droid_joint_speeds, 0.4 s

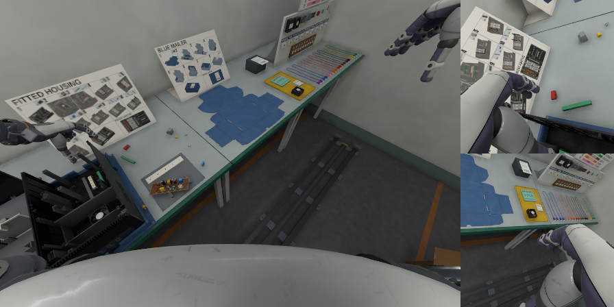R joints 0 119 21 106 -72 66 -154, 487 -391 451, 0 0 -100, 100 0 0, 96, tips 15 -12 123, 21 106 124, 4 106 125, -13 107 122, -28 104 102. L joints 45 101 -58 105 96 -37 -2, 461 516 181, 2 -2 -100, -99 13 -2, 91, tips 15 6 124, 24 -100 125, 6 -100 126, -10 -40 66, -21 -39 60. Torso joints 677. Base. Head 0 54. Camera 123 0 613, 58 0 -81, 0 -100 0

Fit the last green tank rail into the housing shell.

[0.00, 0.00, 0.00, 0.00, 0.00, 0.00, 0.00, 0.00, 0.000, 0.000, 0.000, 0.000, 0.000, 0.000, 0.000, 0.000, 0.000, 0.000, 0.000, 0.000, 0.000, 0.000, 0.000, -0.06, -0.18, 0.14, 0.17, -1.02, -0.32, 1.47, 0.05, 0.000, 0.000, 0.000, 0.000, 0.000, 0.000, 0.000, 0.000, 0.000, 0.000, 0.000, 0.000, 0.000, 0.000, 0.000, 0.000, 0.000, 0.000, 0.000, 0.00, 0.00]
